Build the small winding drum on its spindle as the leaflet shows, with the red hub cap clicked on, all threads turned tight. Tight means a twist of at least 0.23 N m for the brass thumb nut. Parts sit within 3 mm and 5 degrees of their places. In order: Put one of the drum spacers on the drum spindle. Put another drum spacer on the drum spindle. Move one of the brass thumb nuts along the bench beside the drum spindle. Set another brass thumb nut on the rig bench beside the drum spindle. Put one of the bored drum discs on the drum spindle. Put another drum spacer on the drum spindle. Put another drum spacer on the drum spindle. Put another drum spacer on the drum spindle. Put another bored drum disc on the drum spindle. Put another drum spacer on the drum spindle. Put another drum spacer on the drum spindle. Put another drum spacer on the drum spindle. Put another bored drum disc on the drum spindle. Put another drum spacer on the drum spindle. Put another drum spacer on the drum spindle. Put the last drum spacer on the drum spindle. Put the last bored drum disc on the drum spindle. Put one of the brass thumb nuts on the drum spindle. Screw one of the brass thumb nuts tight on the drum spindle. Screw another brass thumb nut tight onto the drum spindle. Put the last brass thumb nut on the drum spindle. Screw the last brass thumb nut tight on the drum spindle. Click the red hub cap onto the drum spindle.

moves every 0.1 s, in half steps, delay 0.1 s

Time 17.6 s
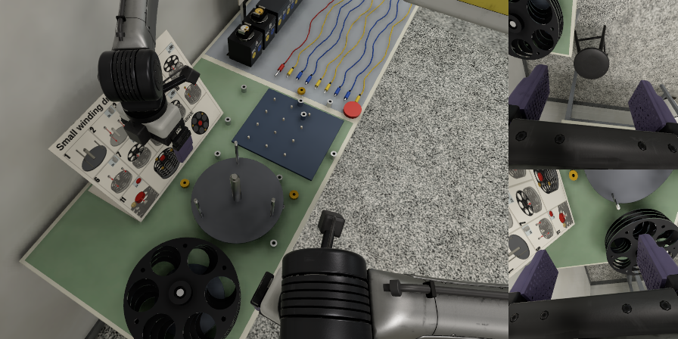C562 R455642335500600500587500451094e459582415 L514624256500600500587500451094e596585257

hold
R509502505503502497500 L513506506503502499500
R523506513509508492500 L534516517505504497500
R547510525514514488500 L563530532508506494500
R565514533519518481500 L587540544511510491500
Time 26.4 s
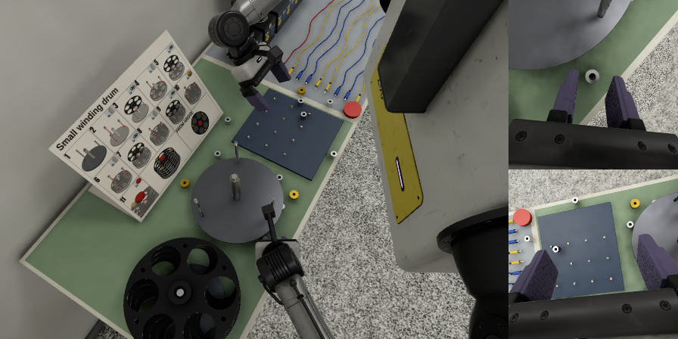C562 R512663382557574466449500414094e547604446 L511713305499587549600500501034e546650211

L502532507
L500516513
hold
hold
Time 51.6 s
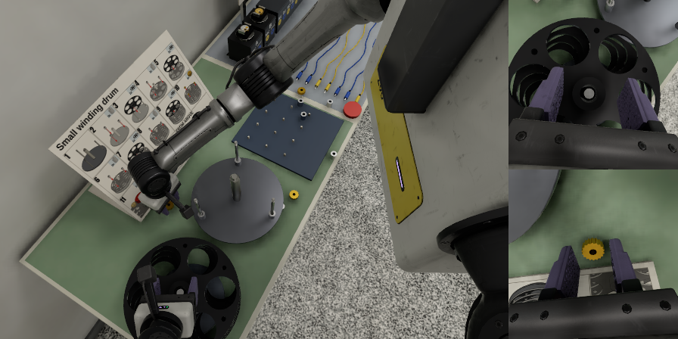C562 R440715333500600500452500413038e504641375 L459681275498571571600501503065e521633190

R501376469500494500500
R509376465500492500500
R529382467500490500500
R553390472501490498500
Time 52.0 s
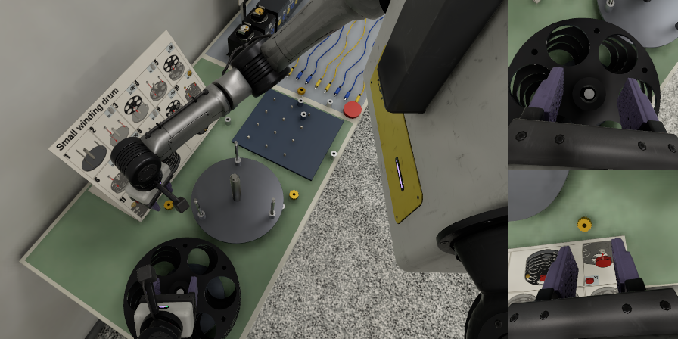C562 R442690327499600500455499410042e503639381 L459681275498571571600501503065e521633190

R585418483501490498500e523504532
R609446492501490498500
R627474502501490498500
R632490508501492498500
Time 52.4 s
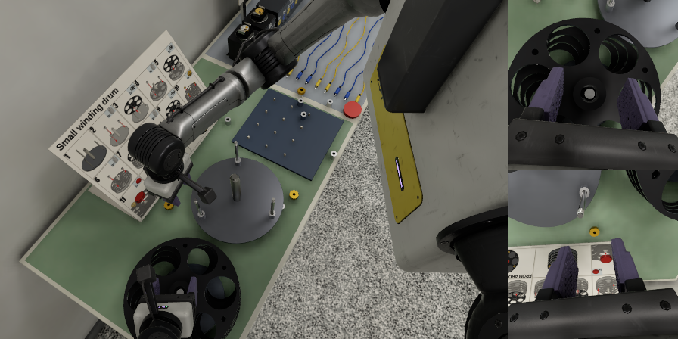C562 R456676324499600500461500408042e507640388 L459681275498571571600501503065e521633190

R633500510500492500500
R633502510500492500500
R633502510501492498500e573510542
R633502510501492498500e572504539
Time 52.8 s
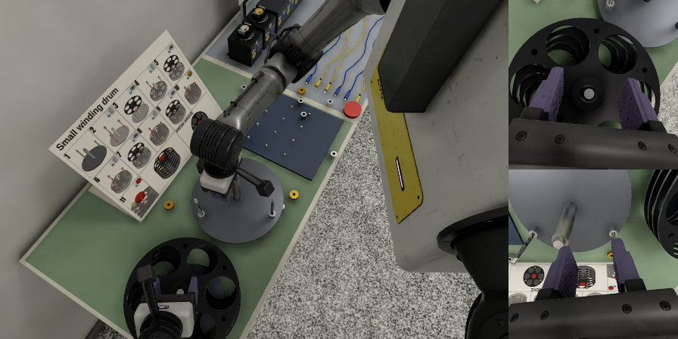C562 R486675326499600500467500406042e523644396 L459681275498571571600501503065e521633190

R630504513501492498500e574502538
R630512513499490497500e576498538
R620536519500490500500
R605560526500490500500
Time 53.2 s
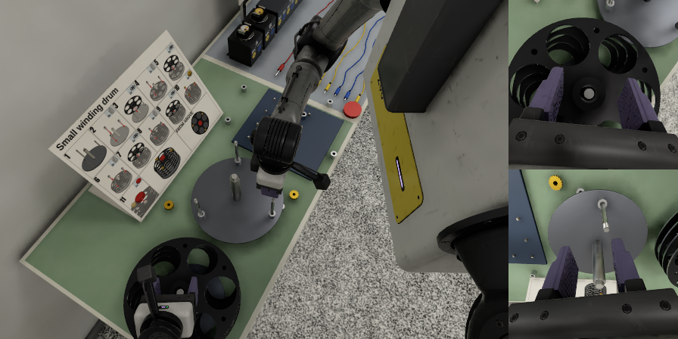C562 R513676329500600500474499404042e538644404 L459681275498571571600501503065e521633190

R573588533500490500500
R543608538501490498500
R515616538500492500500e516484528
R504608535500492500500e503490518
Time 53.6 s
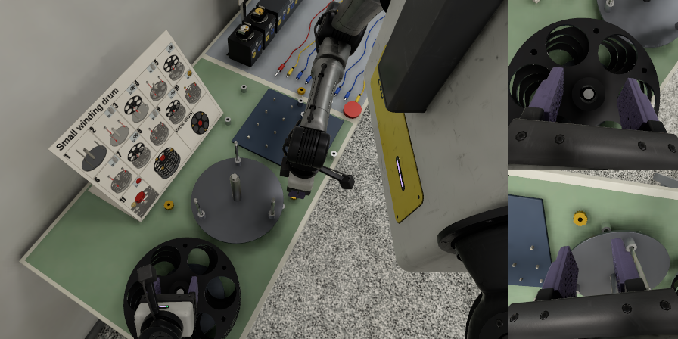C562 R526695336500600500480500402042e550641412 L459681275498571571600501503065e521633190

R498584527
R498558518498496499500
R500528508
hold
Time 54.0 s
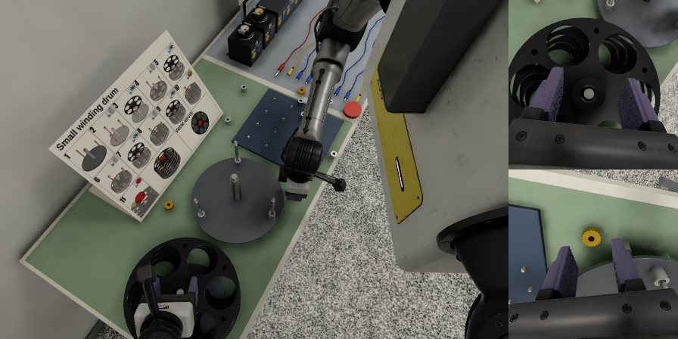C562 R526710340500600500483500401042e551640414 L459681275498571571600501503065e521633190

R500500500
hold
R500504500
R500522500
R500542500503500499500
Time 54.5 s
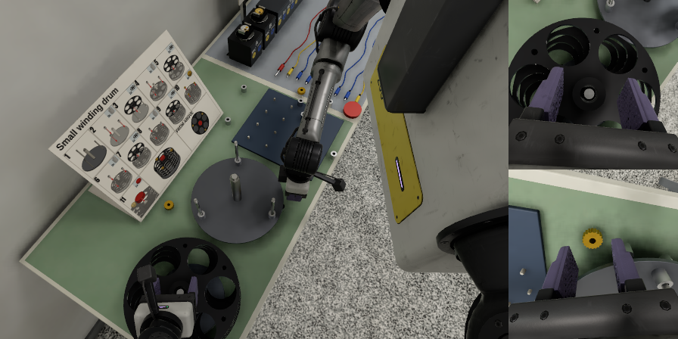C562 R526712341500600499484499401042e551640415 L459681275498571571600501503065e521633190

R502548501
R501542498
R500526500
hold
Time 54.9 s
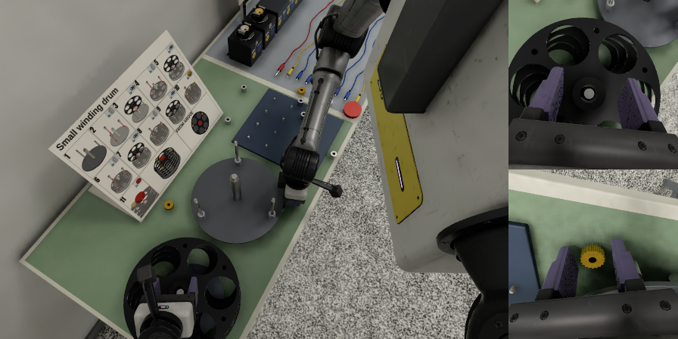C562 R526721341500600501484501401042e552642411 L459681275498571571600501503065e521633190

hold
R500500500500500500460
R500500500500500500460
R500500500500500500460
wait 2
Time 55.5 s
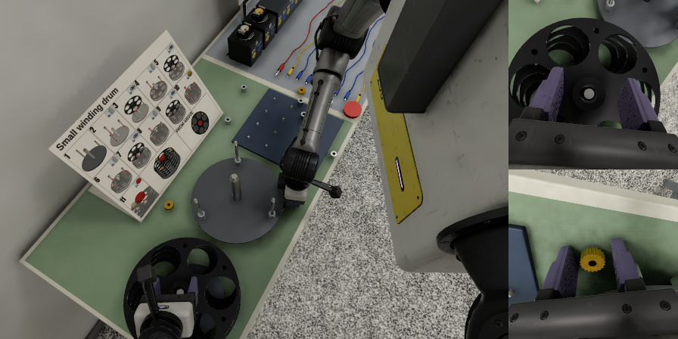C562 R526722341500600501484501401039e552642411 L459681275498571571600501503065e521633190

R500500500500500500465
hold
hold
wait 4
R499474502
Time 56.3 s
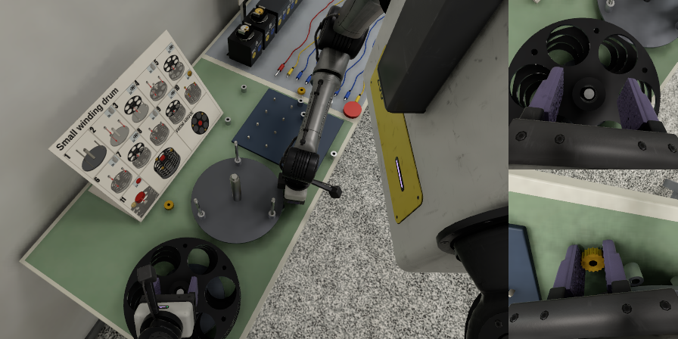C562 R526722341500600501484501401024e552642411 L459681275498571571600501503065e521633190

R496446505500502500500e495484524
R486420525500510500500e493470544
R472408548500518500500
R460404567500524500500
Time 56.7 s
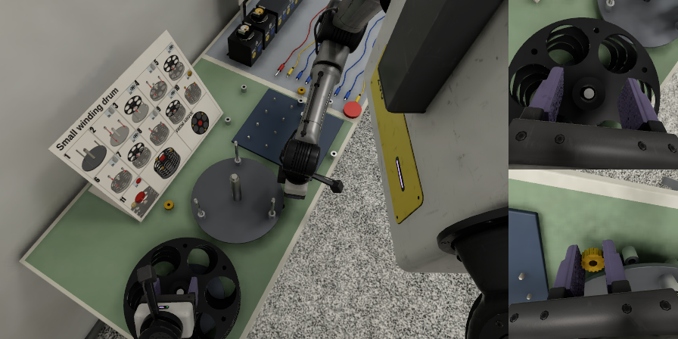C562 R525712342500600500481500402024e551639415 L459681275498571571600501503065e521633190

R452410575500526500500
R438420579500530500500
R424434581500532500500
R410452581500532500500
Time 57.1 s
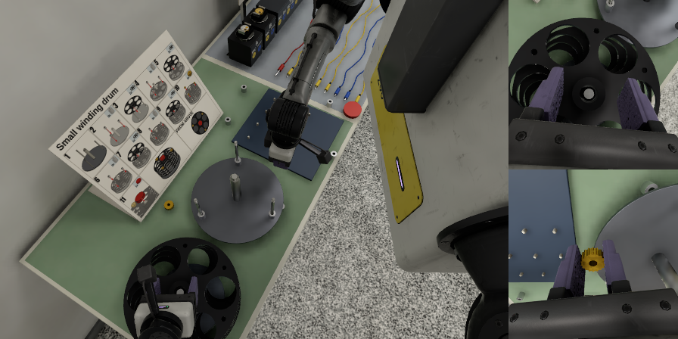C562 R518696355500600500466500406024e549628429 L459681275498571571600501503065e521633190

R400470578502530501500e464454535
R393486574502530501500
R391496569500530500500
R389514562500532500500
